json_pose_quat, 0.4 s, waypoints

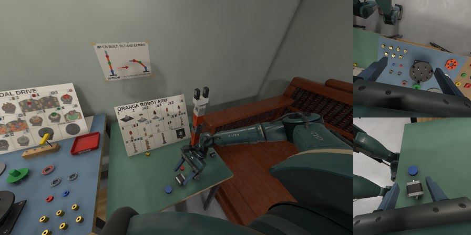R 347 -150 71, -16 69 -71, 97 23 0, 62. L 274 393 379, 0 0 -100, 0 100 0, 110. Base. Head -22 38. Camera 109 -32 621, 73 -29 -62, -37 -93 0
{"right": {"position": [0.347, -0.150, 0.071], "rotation": [0.299, -0.573, -0.725, -0.239], "gripper": 0.062}, "left": {"position": [0.274, 0.393, 0.379], "rotation": [0.001, -0.001, 1.000, 0.000], "gripper": 0.110}, "base": [0.000, 0.000, 0.000], "head": [-0.383, 0.667]}

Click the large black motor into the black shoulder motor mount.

{"right": {"position": [0.348, -0.150, 0.023], "rotation": [0.301, -0.575, -0.724, -0.234]}, "head": [-0.381, 0.667]}
